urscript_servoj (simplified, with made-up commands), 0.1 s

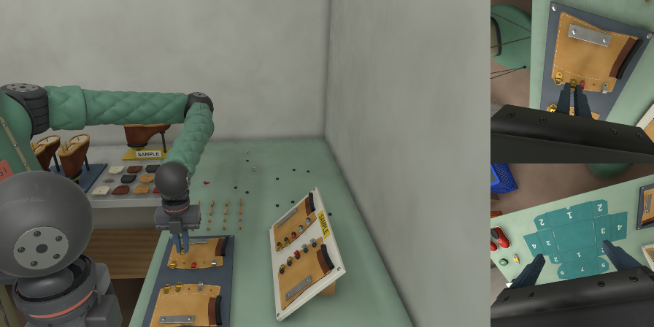R joints 6 105 1 122 106 -87 31, 548 -541 323, 0 0 -100, 0 100 0, 110. L joints 78 35 -93 129 75 -89 5, 529 22 69, 0 1 -100, 100 0 0, 9. Torso joints 636. Base. Camera 734 -810 707, -3 90 -43, 100 1 -4
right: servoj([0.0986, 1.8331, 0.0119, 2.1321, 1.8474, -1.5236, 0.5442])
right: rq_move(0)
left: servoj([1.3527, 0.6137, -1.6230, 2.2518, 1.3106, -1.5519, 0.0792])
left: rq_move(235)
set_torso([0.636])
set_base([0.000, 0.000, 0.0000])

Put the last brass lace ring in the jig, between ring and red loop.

right: servoj([0.0983, 1.8335, 0.0128, 2.1327, 1.8480, -1.5232, 0.5449])
left: servoj([1.3449, 0.5869, -1.6235, 2.2417, 1.3025, -1.5524, 0.0966])
left: rq_move(254)
set_base([0.000, 0.000, -0.0001])
